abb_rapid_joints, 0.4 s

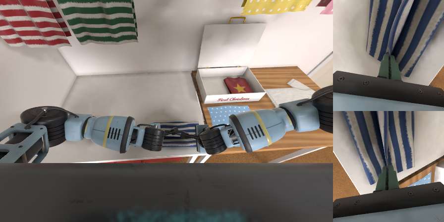R joints 97 34 -125 120 27 -67 18, 403 -148 145, 46 3 -89, 89 5 46, 3. L joints 80 21 -104 109 29 -84 14, 411 51 145, 46 3 -89, -89 -6 -46, 2. Torso joints 469. Base. Head 0 55. Camera 144 0 737, 57 0 -82, 0 -100 0
T_ROB_R: MoveAbsJ [96.7,33.6,-125.4,120.2,27.3,-66.7,18.4], vmax, fine, tool0;
T_ROB_R: g_MoveTo 2.9;
T_ROB_L: MoveAbsJ [80.1,20.7,-104.1,109.4,29.1,-83.6,14.0], vmax, fine, tool0;
T_ROB_L: g_MoveTo 2.4;
Set_torso [469.3];
Set_base [0.0,0.0,0.0];
Set_head [0.0,55.0];

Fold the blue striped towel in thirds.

T_ROB_R: MoveAbsJ [96.1,33.6,-125.6,120.3,26.1,-67.1,19.0], vmax, fine, tool0;
T_ROB_R: g_MoveTo 3.8;
T_ROB_L: MoveAbsJ [79.8,20.6,-104.9,109.5,28.0,-83.7,14.9], vmax, fine, tool0;
T_ROB_L: g_MoveTo 3.6;
Set_base [0.0,0.1,0.0];
Set_head [0.0,54.8];
